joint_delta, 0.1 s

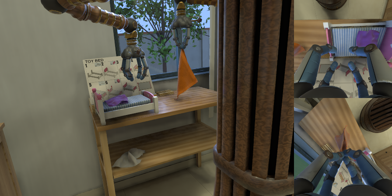R joints 42 90 -80 104 92 -100 -39, 673 -174 1111, 0 0 -100, -18 98 0, 0, tips 0 -6 176, 12 -1 180, -1 12 178, -12 1 178. L joints 42 94 -102 108 89 -78 19, 648 162 966, 0 1 -100, -69 73 0, 61, tips 0 40 179, 40 0 179, 0 -40 179, -40 0 179. Torso joints 344. Base. Camera -446 514 1144, 90 -34 -26, -37 -92 -8

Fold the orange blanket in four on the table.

R498541498491539511500500t500515490i469501478m501473482r527500481 L500501502501501499500500t500500500i500500500m500500500r499500501 T498 B500500500
